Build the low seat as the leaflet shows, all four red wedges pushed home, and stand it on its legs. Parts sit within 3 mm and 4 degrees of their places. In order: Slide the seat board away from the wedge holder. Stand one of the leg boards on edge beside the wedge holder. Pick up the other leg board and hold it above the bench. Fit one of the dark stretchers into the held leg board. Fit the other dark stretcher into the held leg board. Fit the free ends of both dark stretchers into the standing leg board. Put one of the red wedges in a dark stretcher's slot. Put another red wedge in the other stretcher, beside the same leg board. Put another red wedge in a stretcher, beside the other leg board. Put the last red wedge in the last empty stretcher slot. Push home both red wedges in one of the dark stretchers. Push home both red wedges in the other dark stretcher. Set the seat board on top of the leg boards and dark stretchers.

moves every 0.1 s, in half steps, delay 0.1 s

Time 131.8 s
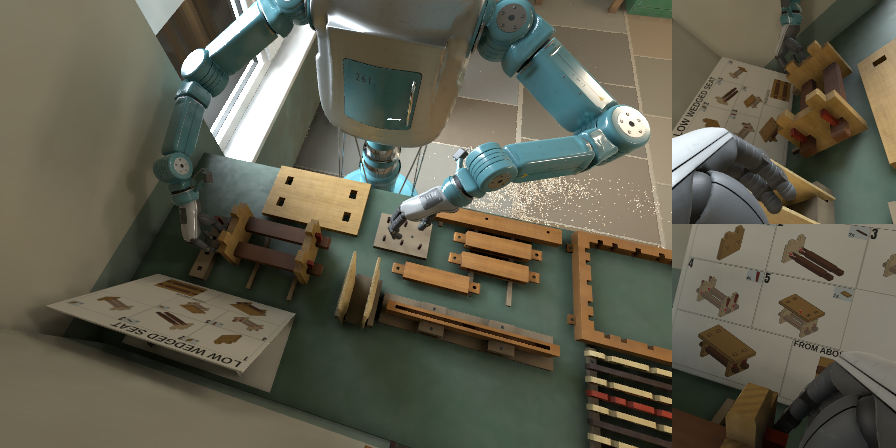C564 R413693332552584486468504405013t514526624i515565625m507543571e406641433 L534666328493599488597510523042t515482624i521425625m504425625e630628358

Rt502500501
R499496501
R490476505t502501501
R481452507t502500500i500502500
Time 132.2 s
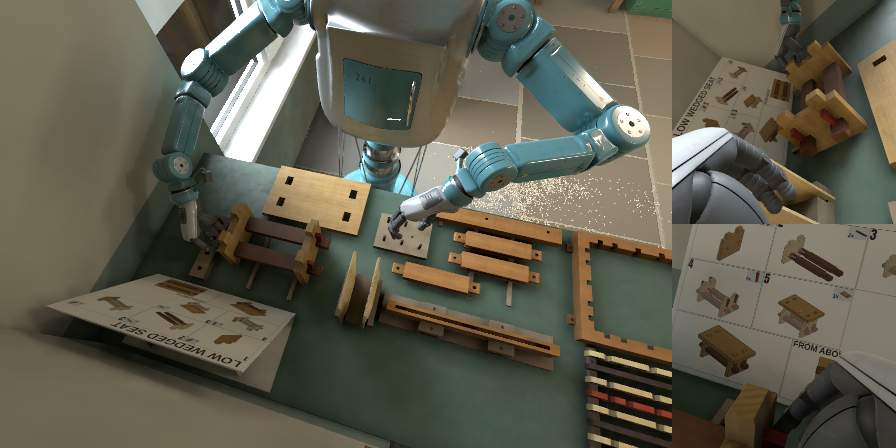C564 R413692333552584486468504405013t515526625i515565625m507543574e405641433 L534666328493599488597510523042t515482624i521425625m504425625e630628358

R478430507t500501500
R478424512500498500500
R475448539499496504500t499501500
R472484569499496510500
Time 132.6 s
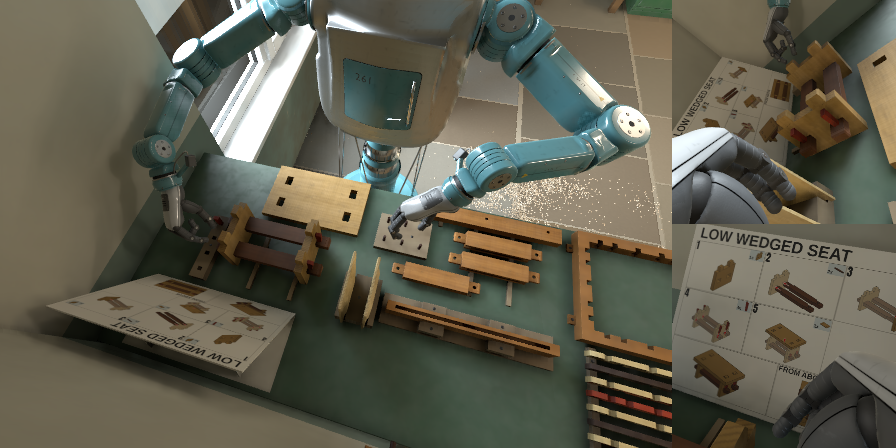C564 R408677335552584486469503405013t516527625i515566625m507543574e402635435 L534666328493599488597510523042t515482624i521425625m504425625e630628358

R472516582499496510500
R474534579500494508500
R483548560500496506500
R491552537499498504500
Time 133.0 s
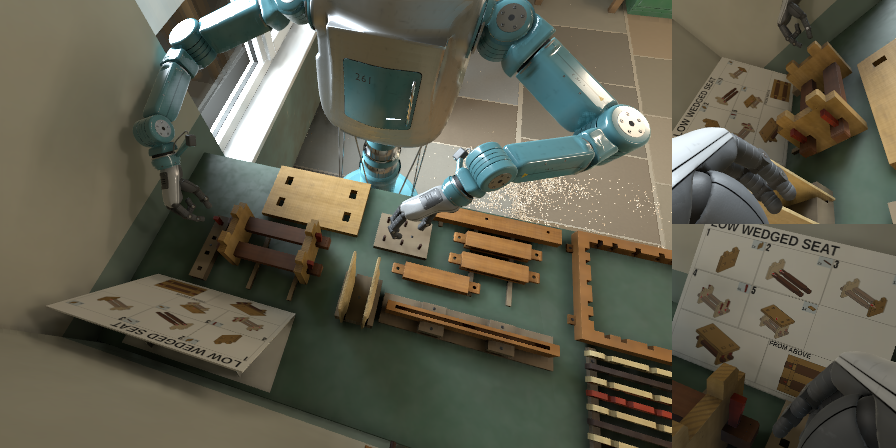C564 R402682352546588487472501404013t515527625i515566625m507543574e398632450 L534666328493599488597510523042t515482624i521425625m504425625e630628358

R495546517
R496534504
R500518500
hold
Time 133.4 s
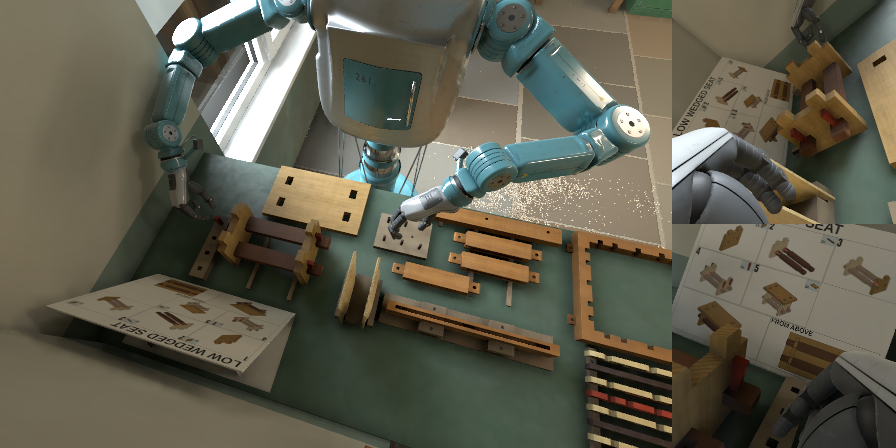C564 R401690355545588487473500404013t515527625i515566625m507543574e399634454 L534666328493599488597510523042t515482624i521425625m504425625e630628358

hold
hold
R503520497
R507540495501498501500
R508544497e506514487
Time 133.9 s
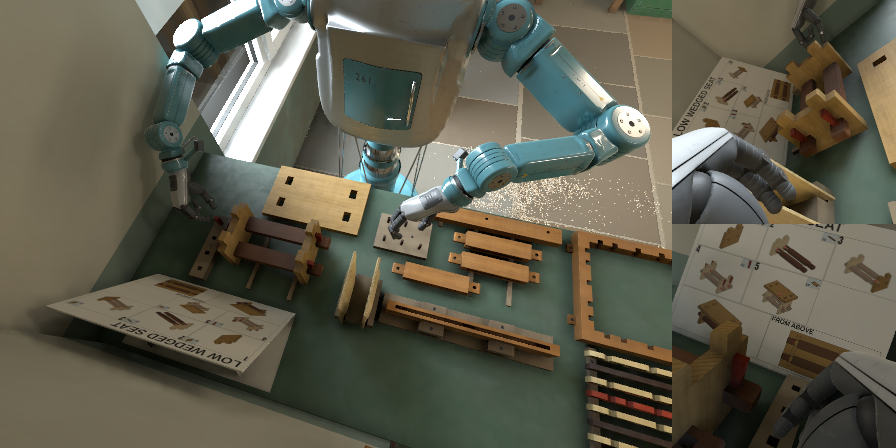C564 R401692355545588487473500404013t515527625i515566625m507543574e399635454 L534666328493599488597510523042t515482624i521425625m504425625e630628358

R507532498
R503516500
hold
hold
